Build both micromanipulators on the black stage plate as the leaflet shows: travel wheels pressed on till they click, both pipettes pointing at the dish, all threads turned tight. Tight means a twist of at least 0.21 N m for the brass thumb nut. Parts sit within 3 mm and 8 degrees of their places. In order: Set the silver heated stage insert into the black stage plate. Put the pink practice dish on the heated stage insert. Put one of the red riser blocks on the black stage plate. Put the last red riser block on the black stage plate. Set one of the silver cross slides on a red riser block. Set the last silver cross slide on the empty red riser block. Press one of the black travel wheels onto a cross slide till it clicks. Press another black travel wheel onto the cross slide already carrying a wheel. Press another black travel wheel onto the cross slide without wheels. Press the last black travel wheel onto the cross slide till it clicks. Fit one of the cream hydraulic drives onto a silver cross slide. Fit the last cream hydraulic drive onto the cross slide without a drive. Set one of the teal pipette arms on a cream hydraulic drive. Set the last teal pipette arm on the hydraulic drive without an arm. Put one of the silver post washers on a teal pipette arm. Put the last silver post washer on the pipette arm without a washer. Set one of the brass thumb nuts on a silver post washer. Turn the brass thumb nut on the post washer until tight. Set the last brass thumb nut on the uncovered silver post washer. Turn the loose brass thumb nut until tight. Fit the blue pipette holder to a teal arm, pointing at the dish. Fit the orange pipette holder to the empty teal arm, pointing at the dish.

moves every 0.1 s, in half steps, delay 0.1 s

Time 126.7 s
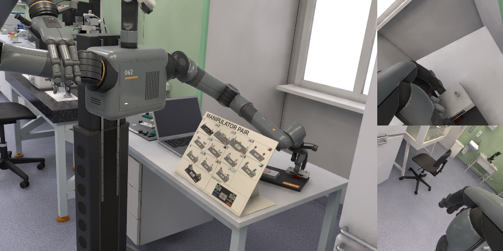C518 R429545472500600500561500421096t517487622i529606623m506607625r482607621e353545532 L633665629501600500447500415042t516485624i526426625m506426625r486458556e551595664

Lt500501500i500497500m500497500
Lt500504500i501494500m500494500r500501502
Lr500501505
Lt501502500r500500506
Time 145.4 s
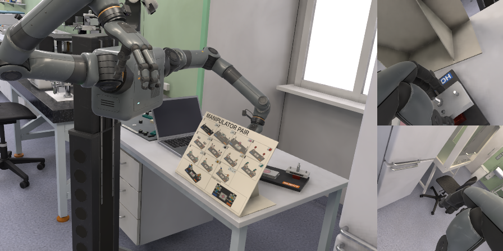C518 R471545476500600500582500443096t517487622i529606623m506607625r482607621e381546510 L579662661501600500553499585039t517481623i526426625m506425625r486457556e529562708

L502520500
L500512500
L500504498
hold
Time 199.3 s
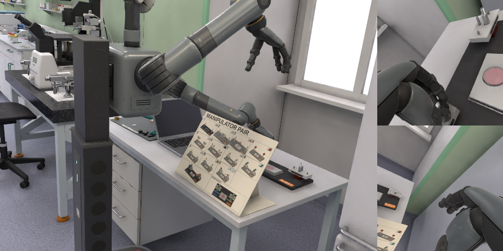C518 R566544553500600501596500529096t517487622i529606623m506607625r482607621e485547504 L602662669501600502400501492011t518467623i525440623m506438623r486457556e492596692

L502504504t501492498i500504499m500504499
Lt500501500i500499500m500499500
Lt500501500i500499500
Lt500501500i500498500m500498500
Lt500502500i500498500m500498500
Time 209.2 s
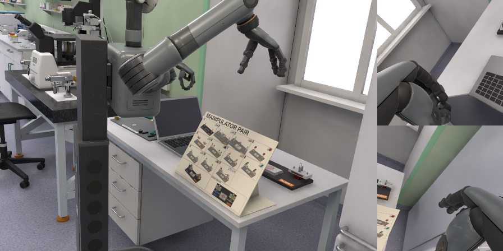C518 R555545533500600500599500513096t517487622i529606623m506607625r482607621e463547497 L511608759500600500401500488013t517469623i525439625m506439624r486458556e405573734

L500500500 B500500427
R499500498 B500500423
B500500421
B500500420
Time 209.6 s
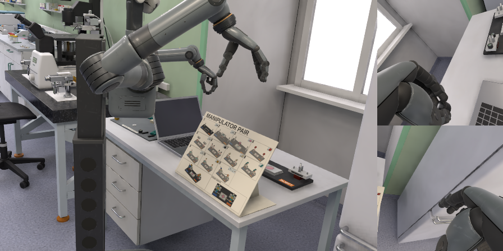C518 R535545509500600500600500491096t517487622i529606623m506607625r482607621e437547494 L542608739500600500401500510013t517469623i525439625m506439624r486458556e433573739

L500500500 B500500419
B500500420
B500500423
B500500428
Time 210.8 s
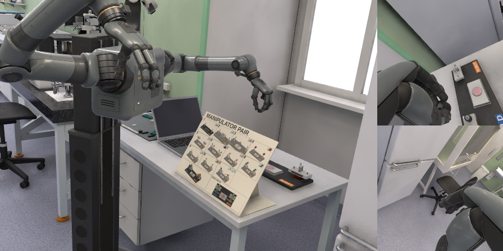C518 R469545475501600500581500442096t517487622i529606623m506607625r482607621e380547510 L592608670500600500419500559013t517469623i525439625m506439624r486458556e494573726

hold
hold
hold
hold
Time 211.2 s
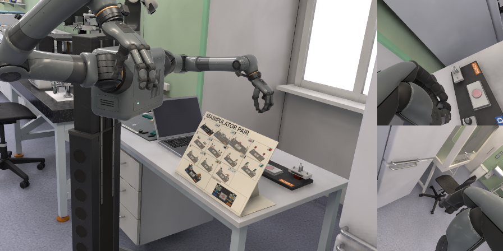C518 R470545475500600500582500442096t517487622i529606623m506607625r482607621e380546510 L592608670500600500419500559013t517469623i525439625m506439624r486458556e494573726

L511512498
L528528493500498500500
L548548481500496500500
L563564469500492500500
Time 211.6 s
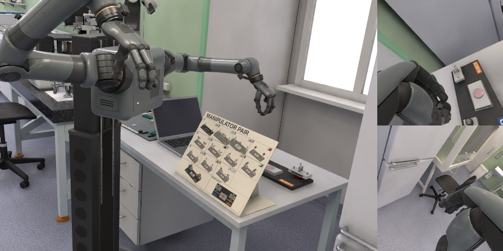C518 R470545476500600500582500442096t517487622i529606623m506607625r482607621e380546510 L599616667499600500418499557013t517469623i525439625m506439624r486458556e499571725

L571570460500478498500
L570568454500462498500e572522465
L568566442500448498500e568576452
L571568428500436498500
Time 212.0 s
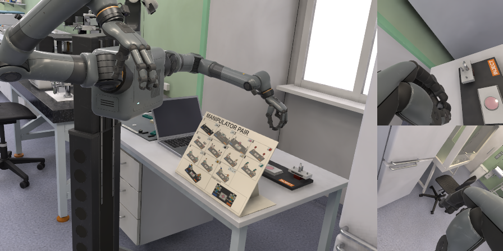C518 R470544475500600500582500442096t517487622i529606623m506607625r482607621e380546510 L614631657498600500405498530013t517469623i525439625m506439624r486458556e515575717

L569570417501430496500
L566572411501428496500
L554574410501436496500
L540576420501446496500
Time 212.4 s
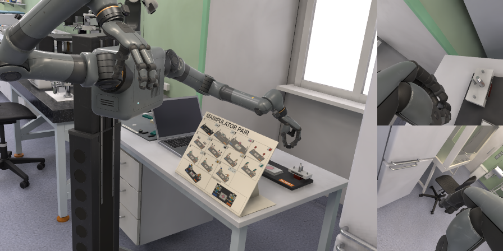C518 R470545475500600500582500442096t517487622i529606623m506607625r482607621e380546510 L627647639499600500402499481013t517469623i525439625m506439624r486458556e530596694

L522568447503462496500m500508497
L509552475501478496500
L501532494500490498500
L500514500
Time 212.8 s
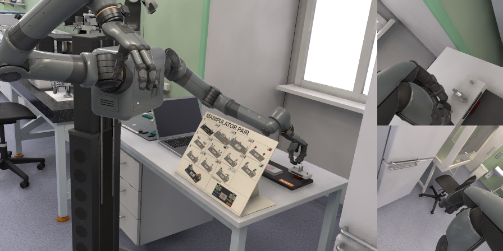C518 R470545475500600500582500442096t517487622i529606623m506607625r482607621e380546510 L629656634500600500406500467013t517469623i525439625m506439625r486458556e533603682

hold
L498500498500500498500t502482494
hold
L500500500
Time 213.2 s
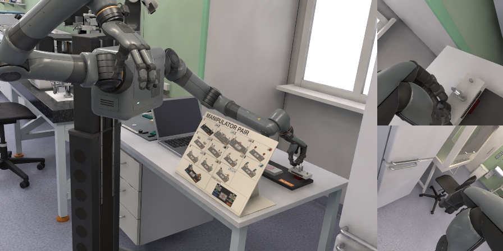C518 R470545475500600500582500442096t517487622i529606623m506607625r482607621e380546510 L629657634500600501406501467013t517469623i525439625m506439625r486458556e533603682

hold
L502502500498500500500
L502504500
L502506502
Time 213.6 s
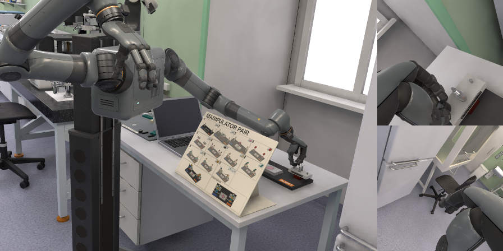C518 R470545475500600500582500442096t517487622i529606623m506607625r482607621e380546510 L629657634501600500406500467013t517469623i525439625m506439625r486458556e533603682

L500506502
L500508500
L500510500
L500512500
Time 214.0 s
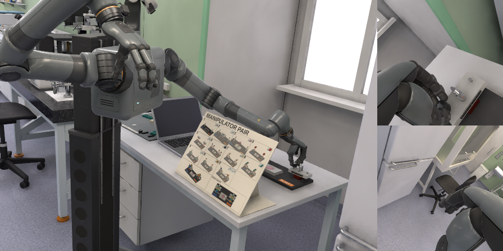C518 R470545475500600500582500442096t517487622i529606623m506607625r482607621e380546510 L630658634501600500406501467013t516469623i525439625m506439625r486458556e533604681

L500500500t503481494
hold
hold
L500502500
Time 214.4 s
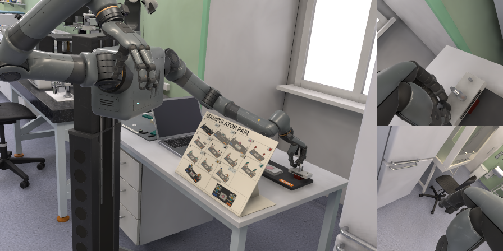C518 R470545475500600500582500442096t517487622i529606623m506607625r482607621e380546510 L630658634501600500406500467013t517469623i525439625m506439625r486458556e533604681

hold
hold
hold
L500504500
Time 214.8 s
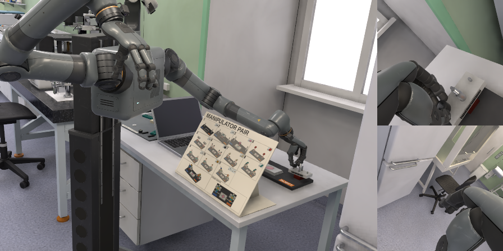C518 R470545475500600500582500442096t517487622i529606623m506607625r482607621e380546510 L629658634501600500406500467013t517469623i525439625m506439625r486458556e533604681

L500506500
hold
L500508500
hold
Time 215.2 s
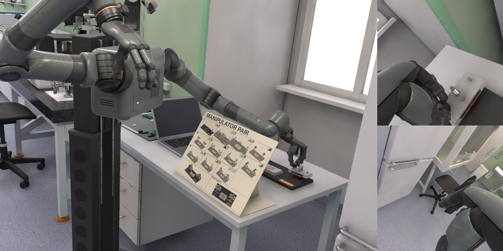C518 R469545475500600500582500442096t517487622i529606623m506607625r482607621e380546510 L629658634501600500406501467013t517469623i525439625m506439625r486458556e533604681

L500508500
hold
hold
L502496500
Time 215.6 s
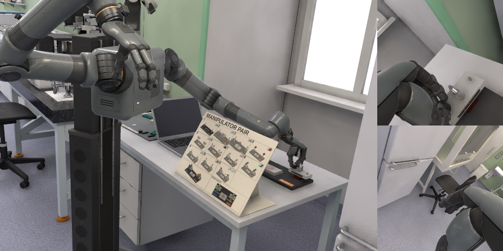C518 R470545475500600500582500442096t517487622i529606623m506607625r482607621e380546510 L630659634500600500406500467013t517469623i525439625m506439625r486458556e533604681

L500498500
L500502500
L500508500
L502508500
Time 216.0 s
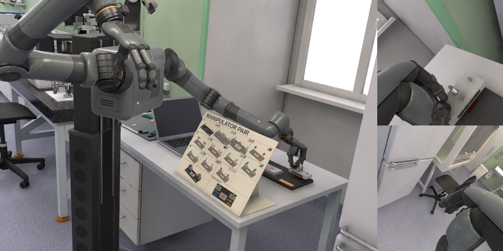C518 R470545475500600500582500442096t517487622i529606623m506607625r482607621e380546510 L630660634501600500406501467013t517469623i525439625m506439625r486458556e533604681

L500508500
L500510500
L500510500500500502500
L500512500
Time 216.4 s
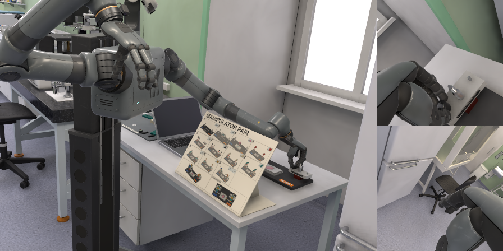C518 R469545475501600500582500442096t517487622i529606623m506607625r482607621e380546510 L630660634501600500406501467013t517469623i525440625m506439624r486458556e533605680

hold
L498512500
Lt503480493i499511496
hold
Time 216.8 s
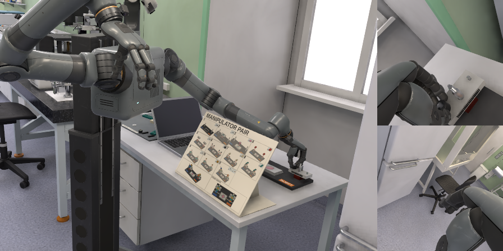C518 R469545475501600500582500442096t517487622i529606623m506607625r482607621e380546510 L630660634501600500406500467013t517469623i525440625m506439624r486458556e533605680

hold
L502502500500500500500t503479493
hold
Lm500509496
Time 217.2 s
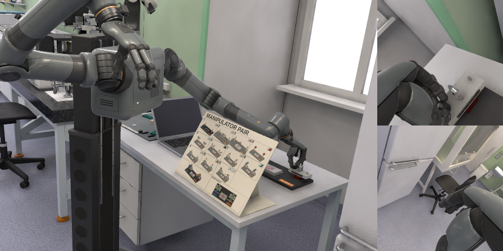C518 R469545475500600500582500442096t517487622i529606623m506607625r482607621e380546510 L630660634501600500406501467013t517469623i525440625m506439624r486458556e533605680

hold
hold
L500512500
L500520500
L500524500
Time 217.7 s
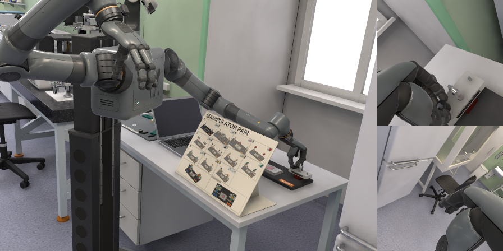C518 R469545475501600500582500442096t517487622i529606623m506607625r482607621e380546510 L630661634501600500406501467012t517468623i525440624m506440624r486458556e533605680

L500528500
L502522500
Lt504478492i499511496
hold
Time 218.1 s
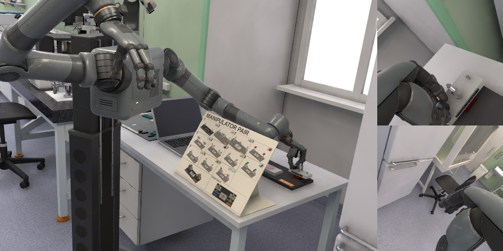C518 R469545475501600500582500442096t517487622i529606623m506607625r482607621e380546510 L630661634501600499406501467012t517469623i525441624m506440624r486458556e532605680

hold
L502514500t504477492
L502508500t503482494i499508497m500506497
L502506500t501494498i500503499m500502499
Lt500501500i500499500m500499500
Lt500501500
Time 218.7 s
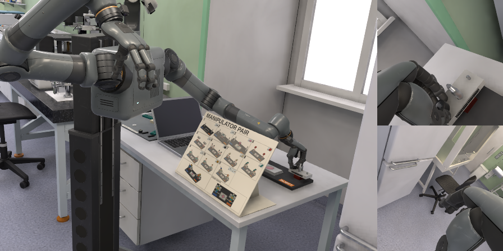C518 R470545475500600500582500442096t517487622i529606623m506607625r482607621e380546510 L630661634501600499406501467013t517470623i525441624m506440624r486458556e532605680

Lt500501500i500498500m500498500
Lt500501500i500497500m500497500
Lt500504500i501493500m500494500r500501502
Lt501505500i501491501m500494501r500501505
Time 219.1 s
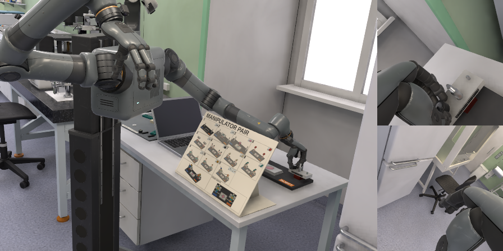C518 R469545475500600500582500442096t517487622i529606623m506607625r482607621e380546510 L630661634501600499406501467018t516472623i525439624m506437624r486458556e533605680

Li501491501r500500506
Lt501503500i501492501r500501506
L500502500t500499500i501493501r500501505
L500486500r500501504
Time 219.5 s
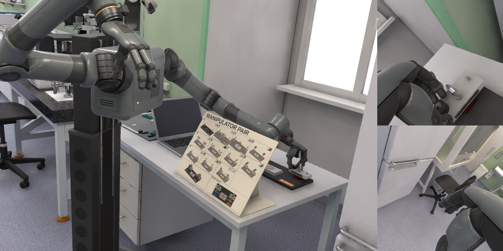C518 R469545475500600500582500442096t517487622i529606623m506607625r482607621e380546510 L630661634501600500406501467029t517477623i526430624m506432624r487459564e533605680

L500462502t500502500i501493501m500495500
L490430508500508502500i500498500
L477406516500516502500i500501500m500497500
L463394526500524502500i500503500e484458574
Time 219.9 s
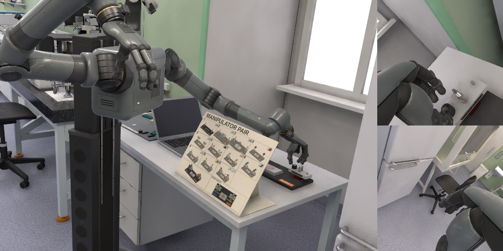C518 R470545475500600500582500442096t517487622i529606623m506607625r482607621e380546510 L628648636500600499404500472035t517478623i526425625m506428624r487460566e532602686

L451390533500532502500e476448585
L444392540502536502500e465442587
L439396543502536502500i500501500
L439402541500532502500
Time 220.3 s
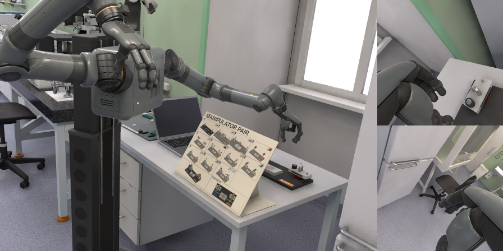C518 R470545475500600500582500442096t517487622i529606623m506607625r482607621e380546510 L616625644500600500400500496035t517479623i526428625m506428625r487460566e525590705

L442412538499526504500
L454432530501520504500
L468456520502512502500
L484480509
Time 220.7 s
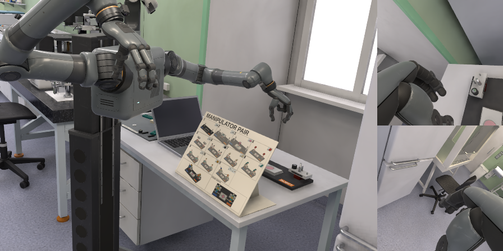C518 R470545475500600500582500442096t517487622i529606623m506607625r482607621e380546510 L607611650500600500401500511034t517479623i526428625m506428625r487460566e517580715

hold
hold
hold
B500500505
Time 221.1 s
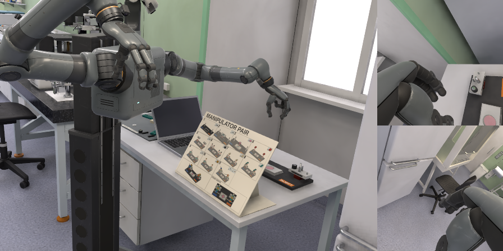C518 R470545475500600500582500442096t517487622i529606623m506607625r482607621e380546510 L605609651499600501401499511034t517479623i526428625m506428625r487460566e516580715

B500500512
B500500522
L502500502 B500500531
R503500503 L501500504 B500500540
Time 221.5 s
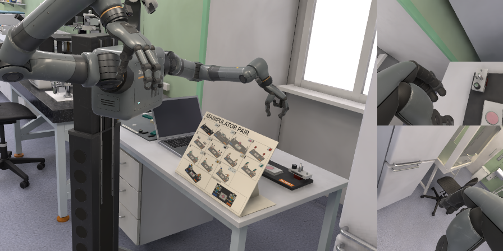C518 R477545477500600500585500447096t517487622i529606623m506607625r482607621e386546507 L603609660499600501400499506034t517479623i526428625m506428625r487460566e511580719

B500500547
B500500553
B500500559
L499500502 B500500565
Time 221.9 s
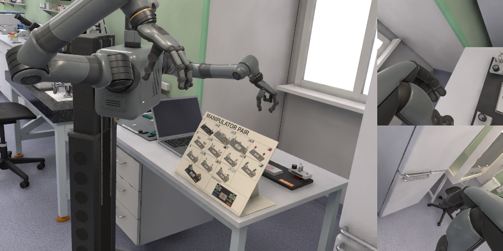C518 R495545484500600500591500458096t517487622i529606623m506607625r482607621e403546500 L595609682499600500400499492034t517479623i526428625m506428625r487460566e493580729

R502500501 B500500571
B500500575
L499500502 B500500579
B500500581
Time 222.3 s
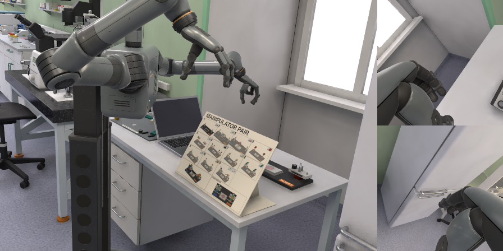C518 R525545501500600500598500482096t517487622i529606623m506607625r482607621e429546495 L574609718499600500405499469034t517479623i526428625m506428625r487460566e466580738

B500500583
B500500584
B500500584
B500500583
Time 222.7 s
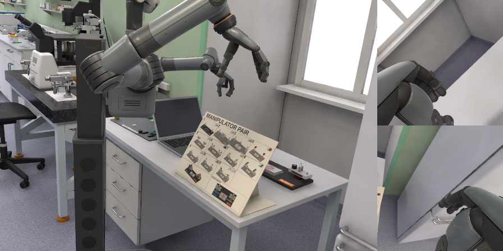C518 R547545523500600501600500504096t517487622i529606623m506607625r482607621e458546496 L547609745499600500414499449034t517479623i526428625m506428625r487460566e434580741

B500500580
B500500577
B500500573
B500500567
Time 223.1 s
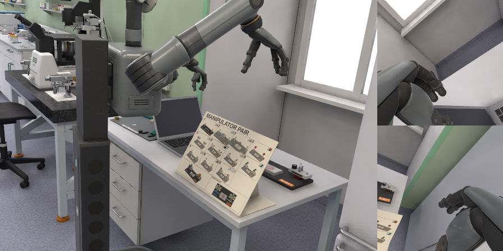C518 R567545554500600500596500530096t517487622i529606623m506607625r482607621e485546504 L509609768499600499431499428034t517479623i526428625m506428625r487460566e404580736

B500500561
B500500555
R499500498 L501500497 B500500549
B500500541
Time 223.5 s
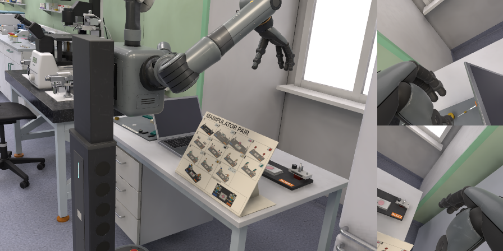C518 R574545574500600500590500544096t517487622i529606623m506607625r482607621e503546513 L484609777499600499442499418034t517479623i526428625m506428625r487460566e384580728

L502500499 B500500533
R499500498 B500500524
L502498500 B500500516
R501500496 L504498499
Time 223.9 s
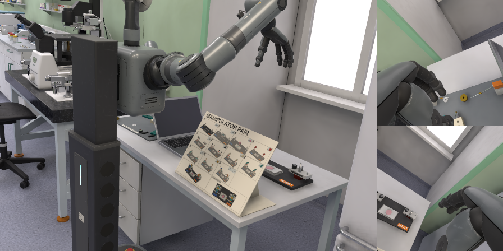C518 R577545587500600500585500552096t517487622i529606623m506607625r482607621e510546518 L469610781499600499450499413034t517479623i526428625m506428625r487460566e375580724

hold
hold
hold
hold
